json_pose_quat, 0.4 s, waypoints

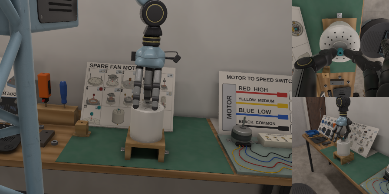R 563 -231 1008, -1 -1 -100, -100 1 1, 13, tips 0 -19 176, 30 100 174, 0 17 178, -30 100 174. Base. Camera -286 -278 1285, 95 6 -32, 9 -99 6
{"arm": {"position": [0.563, -0.231, 1.008], "rotation": [0.008, 0.702, -0.712, 0.000], "gripper": 0.013, "thumb": [0.000, -0.019, 0.176], "index": [0.030, 0.100, 0.174], "middle": [0.000, 0.017, 0.178], "ring": [-0.030, 0.100, 0.174]}, "base": [0.000, 0.000, 0.000]}

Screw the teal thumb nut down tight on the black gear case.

{"arm": {"rotation": [0.003, 0.931, -0.364, -0.002], "gripper": 0.000, "thumb": [0.000, -0.015, 0.174], "middle": [0.000, 0.010, 0.176], "ring": [-0.030, 0.100, 0.173]}}
